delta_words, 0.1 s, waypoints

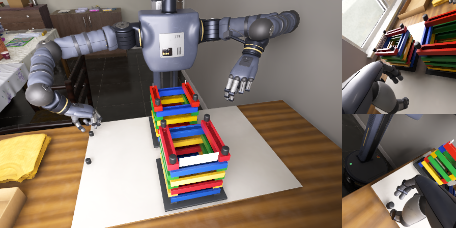R -333 508 582, 0 100 0, 83 0 56, 30, tips 15 24 124, 24 69 125, 7 69 125, -10 40 66, -21 39 59. L 218 356 580, -1 100 0, 57 0 82, 41, tips 15 -19 124, 24 -74 125, 6 -75 125, -10 -41 66, -21 -39 59. Base. Camera 564, 0 61 79, 100 0 0

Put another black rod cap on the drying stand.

R down 23 near 1 cw 1 close 1t500500500i500500501m500500500l500500500 L right 0 open 1t500500500i500499500m500500500r500500499l501500499 B500500500
